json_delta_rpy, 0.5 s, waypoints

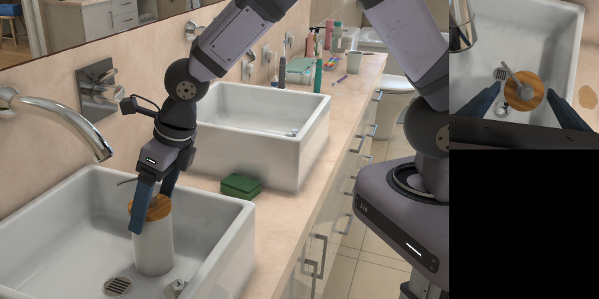R 473 -239 1004, 23 -21 -95, -66 -75 1, 104. Camera 595 471 1473, -32 -84 -44, -93 36 -1

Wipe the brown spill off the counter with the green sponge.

{"arm": {"position": {"x": -67.4, "y": -21.4, "z": 60.2}, "rotation": {"roll": 1.6, "pitch": 6.7, "yaw": 15.8}, "grip": 0.84}}
